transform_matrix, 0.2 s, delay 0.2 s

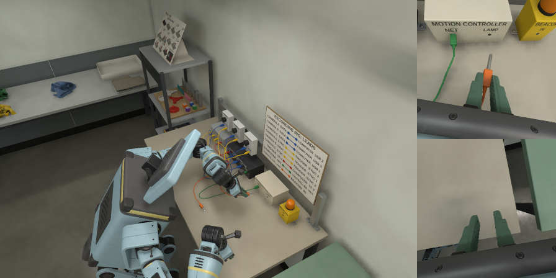R 417 -308 145, 33 9 -94, 26 -97 0, 25. L 599 29 104, 63 -3 -77, -5 -100 0, 13. Base. Camera 249 -933 1310, 13 77 -63, 98 -20 -4
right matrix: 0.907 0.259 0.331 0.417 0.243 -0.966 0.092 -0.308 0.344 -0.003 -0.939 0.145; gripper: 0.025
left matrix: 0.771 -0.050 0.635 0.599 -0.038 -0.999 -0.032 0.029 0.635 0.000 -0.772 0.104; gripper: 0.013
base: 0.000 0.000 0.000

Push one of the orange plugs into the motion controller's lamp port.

right matrix: 0.907 0.260 0.331 0.417 0.243 -0.966 0.093 -0.308 0.344 -0.004 -0.939 0.145
left matrix: 0.755 0.204 0.624 0.647 0.155 -0.979 0.133 0.014 0.638 -0.003 -0.770 0.073; gripper: 0.000
